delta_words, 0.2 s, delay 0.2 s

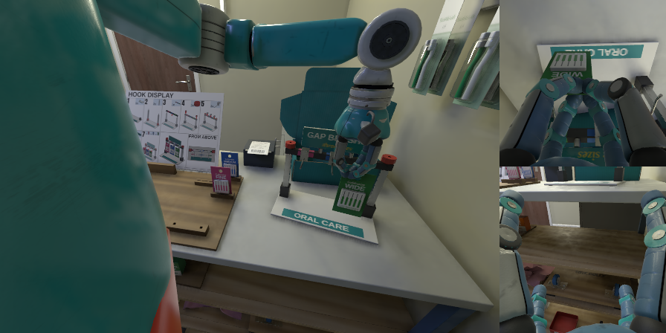R 223 412 -20, -7 -5 100, 68 73 9, 126, tips 0 -73 123, 72 0 123, 0 72 123, -72 0 123. L 197 194 313, 3 100 -1, -93 2 -36, 0, tips 0 6 122, 7 0 122, 0 -6 123, -6 0 122. Base. Head 57 30. Camera 1227, 0 50 86, 100 0 0

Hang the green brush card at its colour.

R right 0i500500500m500500500 L right 32 down 20 near 1 ccw 1t500476481i467500469m500535466r534500467 B500500500 E499500
